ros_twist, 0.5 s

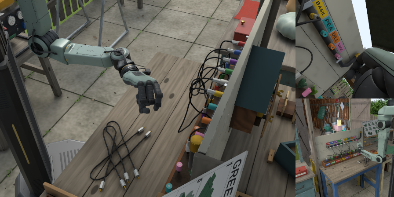R 393 -461 226, -6 -78 -62, 28 -61 74, 26, tips 22 25 129, 22 88 130, 8 52 89, -14 48 79. Base. Camera 163 -1175 980, 21 70 -68, 96 -29 0

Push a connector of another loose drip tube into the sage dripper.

twist: {linear: {x: -0.148, y: -0.009, z: -0.058}, angular: {x: 0.41, y: -1.04, z: -0.74}}
gripper: {position: 0.027}
thumb: {thumb_x: 0.000, thumb_y: 0.000, thumb_z: 0.000}
index: {index_x: 0.000, index_y: 0.000, index_z: 0.000}
middle: {middle_x: 0.000, middle_y: 0.000, middle_z: 0.000}
ring: {ring_x: 0.000, ring_y: 0.000, ring_z: 0.000}
cmd_vel: {linear: {x: 0.000, y: 0.000}, angular: {z: 0.000}}
